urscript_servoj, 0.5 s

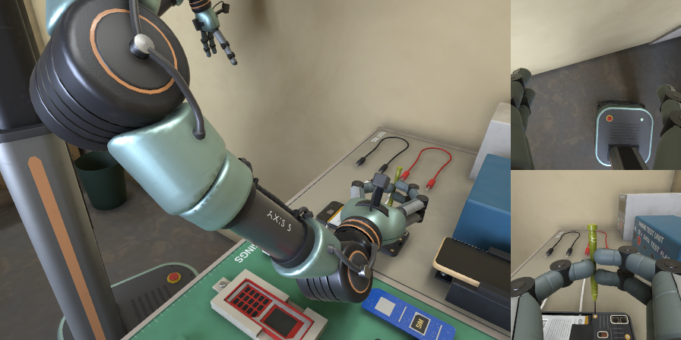R joints -30 42 68 4 57 121, 384 -473 82, 94 33 -1, 33 -94 3, 0, tips 0 -10 130, 12 6 131, -12 6 131. L joints -4 2 129 1 -103 91, 440 241 161, 37 0 -93, 0 -100 0, 126, tips 0 75 145, 12 -74 147, -12 -74 147. Torso joints 794. Base. Camera -75 -741 398, 47 72 -51, 84 -55 0
servoj([-0.5282, 0.7297, 1.1805, 0.0779, 0.9998, 2.1143]) # right
rq_move(255) # right
set_thumb([0.000, -0.010, 0.130]) # right
set_index([0.012, 0.006, 0.131]) # right
set_middle([-0.012, 0.006, 0.131]) # right
servoj([-0.0728, 0.0274, 2.2566, 0.0225, -1.8024, 1.5873]) # left
rq_move(0) # left
set_thumb([0.000, 0.075, 0.145]) # left
set_index([0.012, -0.074, 0.147]) # left
set_middle([-0.012, -0.074, 0.147]) # left
set_torso([0.794])
set_base([0.000, 0.000, 0.0000])

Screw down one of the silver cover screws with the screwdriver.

servoj([-0.5052, 0.7176, 1.1457, 0.0452, 1.0208, 2.1331]) # right
set_thumb([0.000, 0.007, 0.120]) # right
set_index([0.012, -0.012, 0.117]) # right
set_middle([-0.012, -0.012, 0.114]) # right
servoj([-0.0719, 0.0256, 2.2559, 0.0205, -1.8027, 1.5859]) # left
set_base([0.000, 0.000, 0.0002])
